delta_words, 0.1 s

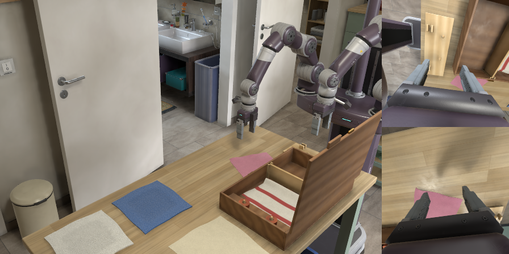R 254 859 1538, 0 100 -2, 71 1 71, 80. L 545 770 1415, 0 100 -1, -73 -1 -68, 75. Base. Camera 953, 0 47 88, 100 0 0

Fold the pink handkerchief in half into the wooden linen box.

R right 6 up 2 near 6 tipaway 0 L right 7 near 6 tipaway 0 B500498500
